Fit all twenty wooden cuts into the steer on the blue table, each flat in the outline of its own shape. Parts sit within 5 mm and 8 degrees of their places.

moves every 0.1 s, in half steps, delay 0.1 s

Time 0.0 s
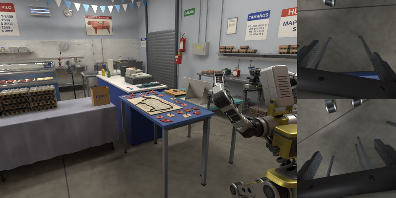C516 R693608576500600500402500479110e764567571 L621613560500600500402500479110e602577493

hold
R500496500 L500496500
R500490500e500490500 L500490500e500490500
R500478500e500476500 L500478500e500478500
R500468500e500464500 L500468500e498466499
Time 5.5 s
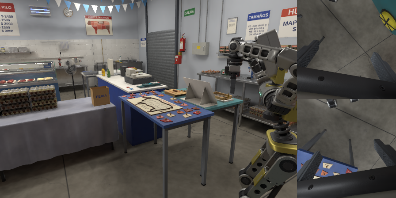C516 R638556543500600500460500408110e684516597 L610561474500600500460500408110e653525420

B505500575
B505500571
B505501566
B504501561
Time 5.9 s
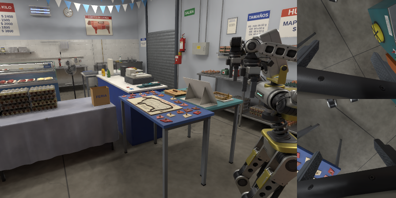C516 R631556527500600500484500401110e660516590 L621561454500600500484500401110e678525411

B504500556
B503500550
B503500543
R499500502 B503500537
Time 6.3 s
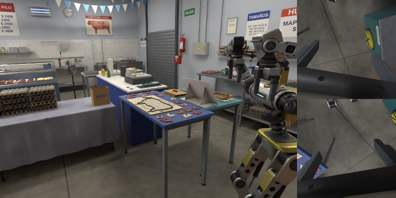C516 R628556516500600500500500400110e647516583 L630561442500600500500500400110e693525409

L498500499 B502500530
B502500523
B501500515
L499500502 B501500508
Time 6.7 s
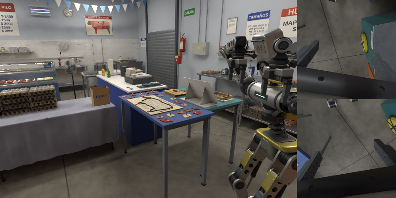C516 R628556510500600500508500400110e642516579 L635561436500600500508500400110e700525409

B501500502
B505500499
B511500498
B518500499
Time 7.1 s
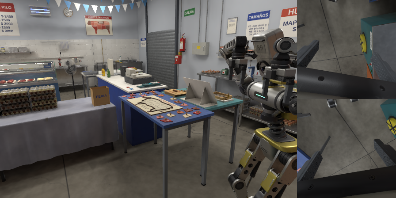C516 R627556510500600500509500400110e641516579 L635561436500600500509500400110e699525409

B523500498
B528500498
B533500497
B539500497
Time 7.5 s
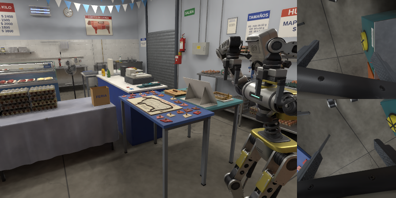C516 R618556509500600500508500400110e632516578 L625561435500600500508500400110e689525408

B544500496
B548500496
B552500496
B556499495
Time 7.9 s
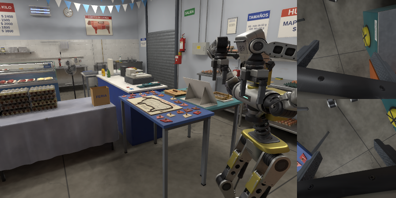C516 R599556508500600500507500400110e615516578 L606561435500600500507500400110e670525407

B560499495
B563500494
B566500494
B568500494
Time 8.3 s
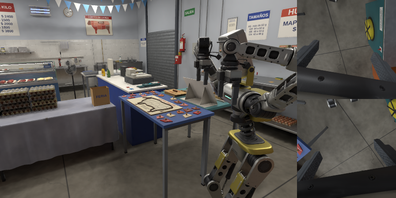C516 R574556508500600500506500400110e590516577 L580561434500600500506500400110e643525405

B571499494
R499500502 B573499494
B574500494
B575500493
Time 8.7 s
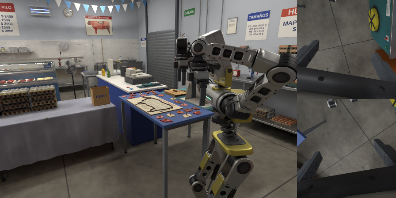C516 R544556508500600500504500400110e561516576 L548561434500600500504500400110e611525404

B575500493
B575499493
B575499494
B575499494
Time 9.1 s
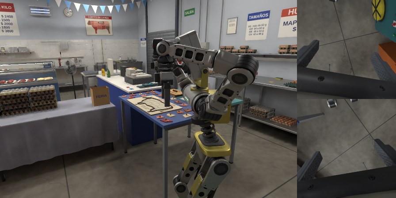C516 R512556508500600500502500400110e531516576 L514561434500600500502500400110e577525403

B573500494
B571500494
B569500494
B567500494
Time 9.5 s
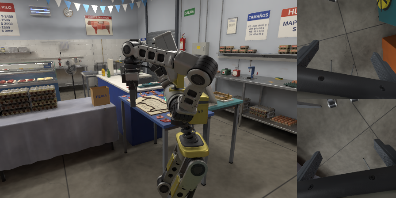C516 R480556509500600500500500400110e500516577 L482561435500600500500500400110e543525403

B564500494
B561499495
B557499495
B553500495
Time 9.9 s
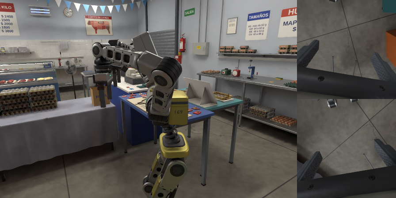C516 R452556511500600500498500400110e474516578 L453561436500600500498500400110e514525403

B549500496
B544500496
B539500497
B534500497
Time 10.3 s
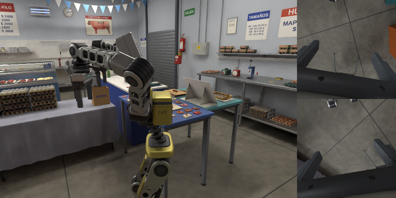C516 R429556512500600500497500400110e449516579 L428561438500600500497500400110e487525404

B530500497
B524500498
B518500499
B513500499
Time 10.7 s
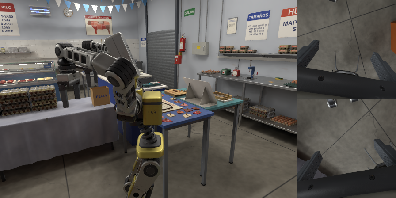C516 R417556513500600500496500400110e439516580 L416561439500600500496500400110e475525404

B507500499
B503500499
B503500496
B506500491
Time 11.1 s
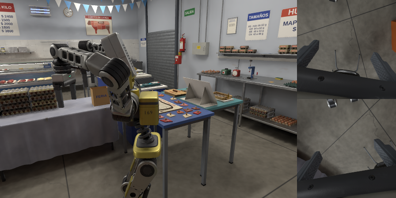C516 R414556513500600500496500400110e437516580 L413561439500600500496500400110e473525404

B510500486
B513500482
B517499477
B520499472
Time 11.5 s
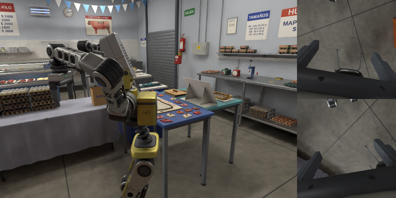C516 R411556516500600500492500400110e436516582 L407561442500600500492500400110e466525405

B523499468
L497500501 B526499463
B530499459
R499500502 B533499455
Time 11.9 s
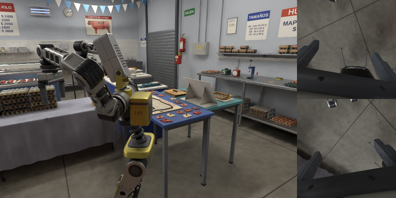C516 R401556525500600500481500402110e433516589 L389561452500600500481500402110e440525410

B536499451
L499500502 B538498446
L499500502 B541498442
B543497439
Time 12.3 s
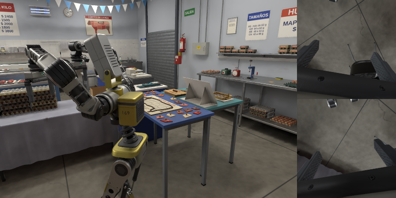C516 R390556537500600500469500405110e430516596 L368561466500600500469500405110e417525416

B546497436
B548497432
B550497429
B552497427
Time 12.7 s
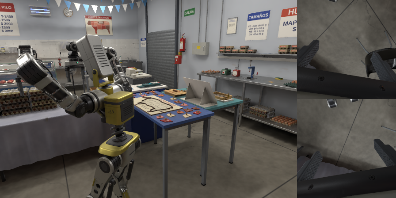C516 R376556560500600500449500414110e428516610 L340561496500600500449500414110e371525440

B554496424
B556496421
R501500503 B558496419
B559496418
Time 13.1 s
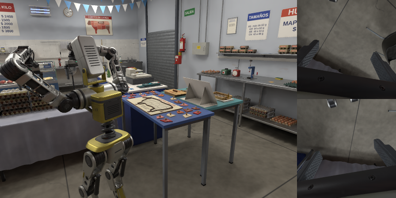C516 R367556587500600500431500428110e429516624 L317561533500600500431500428110e334525472

B560495416
B561495415
B562495413
L501500503 B562495412
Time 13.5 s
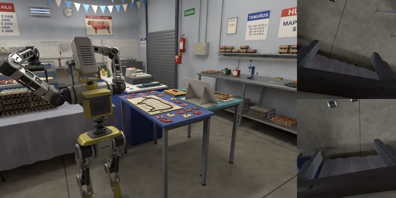C516 R365556614500600500417500445110e432516635 L304561572500600500417500445110e310525503

B562495412
B563495412
B563495412
B563495412
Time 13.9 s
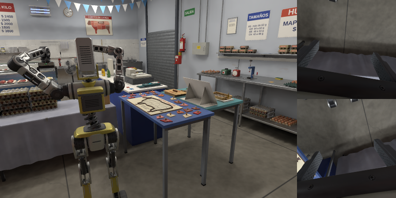C516 R371556650500600500404500472110e443516652 L300561628500600500404500472110e285525567

B562495412
B562495413
B561495414
B560495415
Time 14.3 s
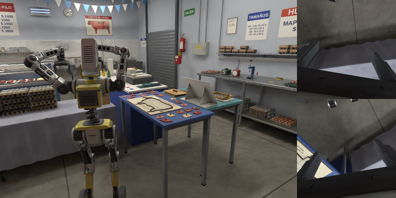C516 R382556676500600500400500494110e451516660 L308561671500600500400500494110e280525608

B559495417
B558496419
B556496421
B555496423
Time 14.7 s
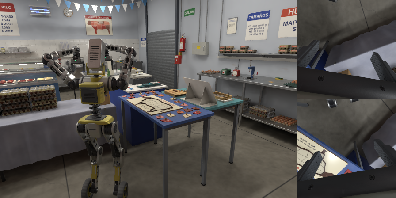C516 R402556701500600500402500519110e464516668 L329561714500600500402500519110e285525659

B553496425
B551497428
B549497431
B547498435
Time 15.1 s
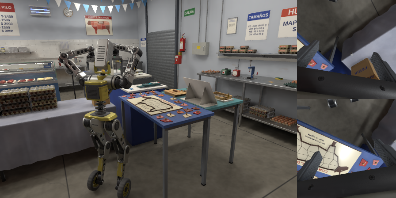C516 R423556718500600500409500540110e477516672 L355561747500600500409500540110e300525704

B544498438
B541498441
B539498445
L499498497 B537498449
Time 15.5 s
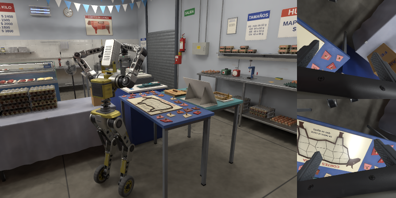C516 R444556728500600500418500557110e488516673 L382561769500600500418500557110e321525737

L498500499 B534498453
B530499457
B527499462
B524499466
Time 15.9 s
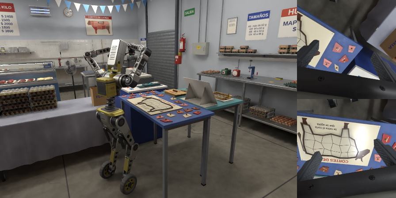C516 R463556734500600500428500569110e499516672 L408561784500600500428500569110e344525764

B521500471
R500500500 B518500475
B514500480
L498500499 B511500485
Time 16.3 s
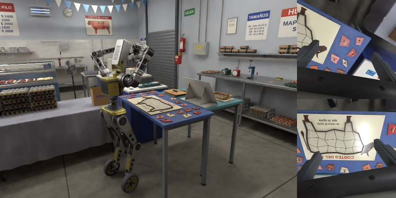C516 R472556735500600500433500574110e502516672 L421561790500600500433500574110e354525773

R498500499 L496498499 B507500490
B504500495
L498500499
hold
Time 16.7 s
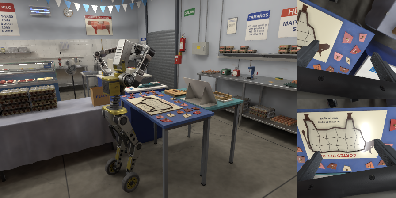C516 R476556736500600500436500576110e504516671 L427561792500600500436500576110e359525777

hold
hold
B501500499
B508500489
B522499472
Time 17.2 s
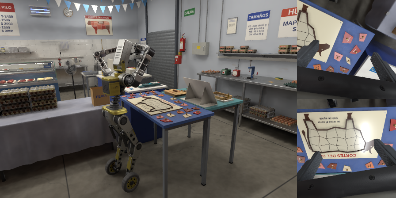C516 R476556736500600500436500576110e504516671 L427561792500600500436500576110e359525777

B536499455
L511502504 B543498446
B542498446
B534498456
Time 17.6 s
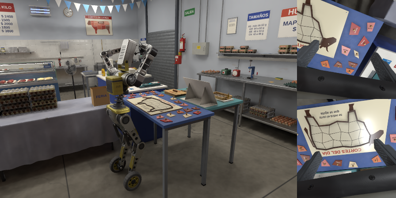C516 R494556738500600500447500585110e514516669 L454561800500600500446500584110e388525796

L495498496 B521499473
hold
L492498499
hold
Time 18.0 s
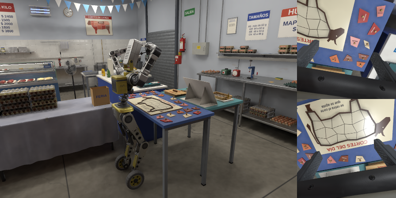C516 R504556737500600500453500588110e518516668 L468561802499600500453500588110e397525801

hold
L504502501
hold
hold
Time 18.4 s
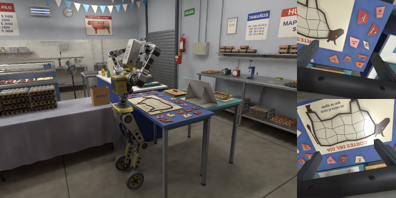C516 R503556737500600500452500588110e517516668 L466561801500600500452500588110e396525801

hold
hold
R518520503500500500460 L478504513500496500460
R537542509501500498460 L452510528501492498460
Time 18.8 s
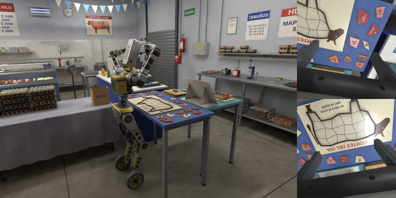C516 R503556737500600500452500588110e518516668 L466561802500600500452500588110e395526801

R555562513501500498460 L430522541501486498460
R566572513501500496461e535526499 L420532550503482499460e432574518
R574576515e535528499 L420542550503482497466e428568497
R576574515503502497500e535530503 L421552546503482497500e428552471
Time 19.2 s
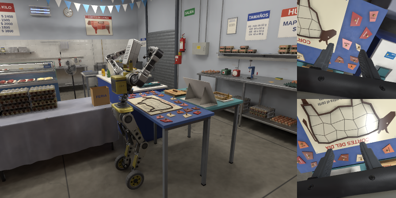C516 R513568739501600501452500588040e524520668 L453565810502600501444500583038e385537805

R576574515e536534506 L426564544503480499500e432552466
R576574515501500496500e535534510 L432574541503480499500e440556467
R578574516501500496500e534536512 L439582538503480499500e446552463
R578574516501500496500e532538513 L443586533504480500500e452540453
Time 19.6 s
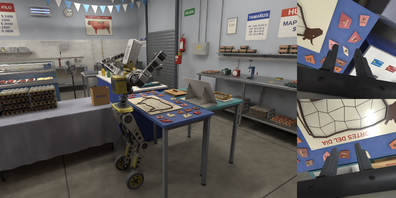C516 R532586743503600502453500588035e534529670 L436581820504600503432501573034e368553797

R578574516501500496500e529540514 L452592528504480500500e459534451
R576572515501500496500e528540516 L458596524503482497500e467534459
R575574517501500496500e527542517 L466598521503482497500e474528464
R573576516503500497500e525544519 L469600518504482500500
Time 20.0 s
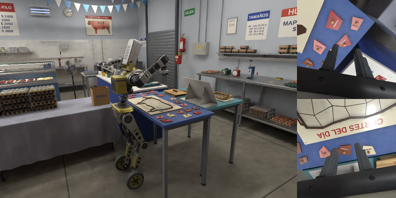C516 R546600746505600503453500588035e538536673 L427598825505600505423501564034e361558790

R574578515503500497500 L475602514504482500500
R574576515501500496500 L480602511503482497500
R571578516502500494500 L484604509503482497500
R568580514 L486604507503482499500
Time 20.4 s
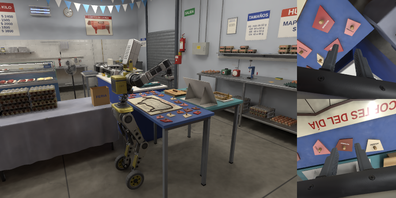C516 R564618749507600504453500588035e545550679 L421623829506599509415501552034e358561785

R566584513501500496500 L491604505504482500500
R564586513501500496500 L494602504504482500500
R559588513504500495500 L495588502503486499500
R553588513504500495500 L497568501503488499500
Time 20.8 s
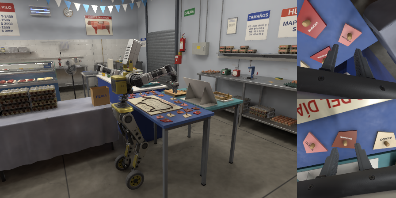C516 R576634751509599505453500588035e547560684 L420643830505599512409500542034e360562788

R541578510 L500536500
R529560507501500496500 L500512500
R516532504
R506510502
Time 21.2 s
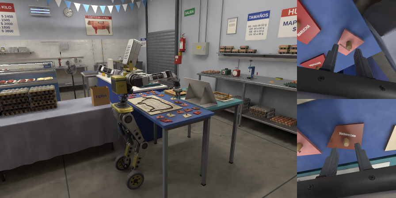C516 R586652753512599506453500588035e547574690 L419652830505599513407500537034e361563792

hold
hold
hold
R500500500
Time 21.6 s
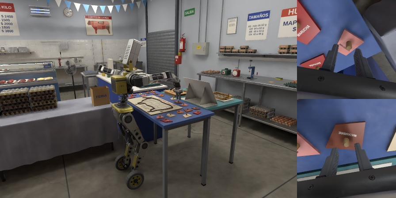C516 R586652754512599507453500588035e547574690 L419652830505599513407500537034e361563792

R498506499e499496504
R494516498
R492522499
R496524499
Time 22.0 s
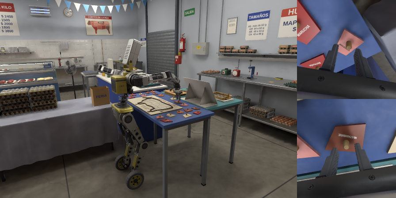C516 R585655753512599507453500588035e547575690 L419652830505599513407500537034e361563792

R500520500
R500514500
R500506500
hold
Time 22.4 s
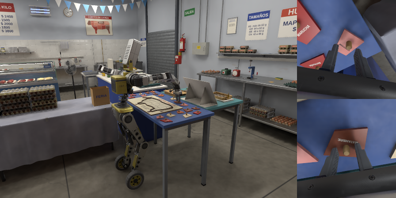C516 R585658753512599507453500588035e547576691 L419652830505599513407500537034e361563792

R500500500502500501465
hold
hold
hold
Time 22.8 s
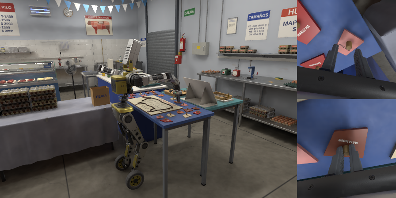C516 R585658753512599507453499588012e547576690 L419652830505599513407500537034e361563792

R500496500
R500474500
R496448499
R478430491500496500500
R454432480498492499500
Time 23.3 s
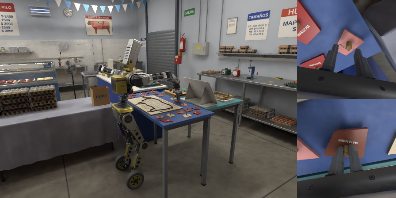C516 R585653753512599507452499588012e548573689 L419652830505599513407500537034e361563792

R430456470500488500500
R412484462499486502500e502446451
R402500459499484502500e498454456
R401500458499484502500e496460462
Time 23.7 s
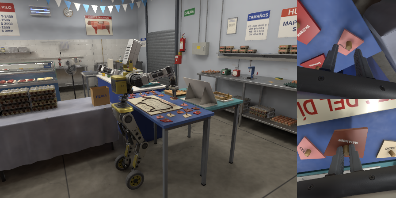C516 R569643747512599508444500583012e548558676 L419652830505599513407500537034e361563792

R401502458499484502500e500478461
R402500459499484502500e503492465
R402500459499484502500
R402500459500482500500
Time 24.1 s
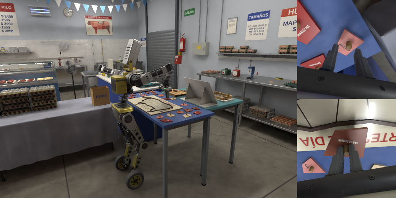C516 R550643739511599509436500577012e548554670 L419652830505599513407500537034e361563792

R402500459500482500500
R404500459499484502500
R402500459499484502500e490480509
R403502461498484499500e490480520
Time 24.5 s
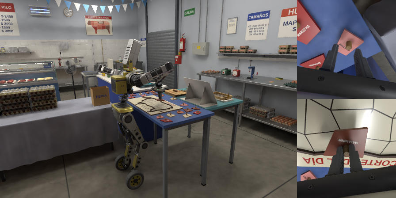C516 R529643730509599511427499568012e547551667 L419652830505599513407500537034e361563792

R421512466498486499500e494494526
R441524474499490502500e500508528
R467538487
R489546496
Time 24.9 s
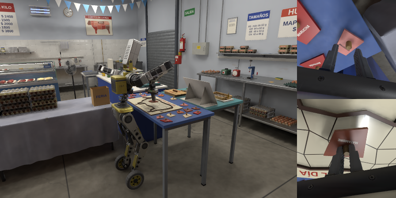C516 R511646723508599511420500560012e546551674 L419652830505599513407500537034e361563792

R500532500
hold
R500500500
hold
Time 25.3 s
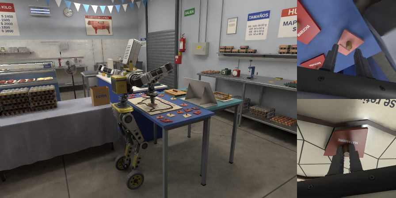C516 R511652723508599511420499560012e547554676 L419652830505599513407500537034e361563792

L498502499
R500504500501498498500 L496510500
R500510500501498496500 L493520501
R498514499 L495524502
R496514499 L497524501
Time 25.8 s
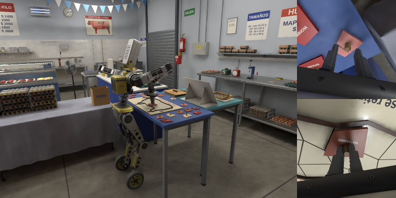C516 R511653723509599512420500559012e547555677 L418654830505599513407500537034e361563793

R499510497 L500516500
L500510500
hold
R500502500
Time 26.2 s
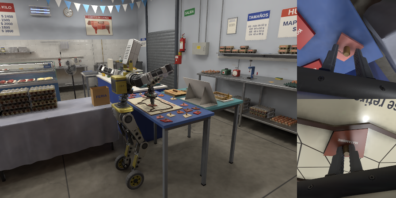C516 R510655722509599512420500559012e548556677 L418658830505599513407500537034e362564795

R500502500500500500522 L500500500500500500466
hold
hold
hold
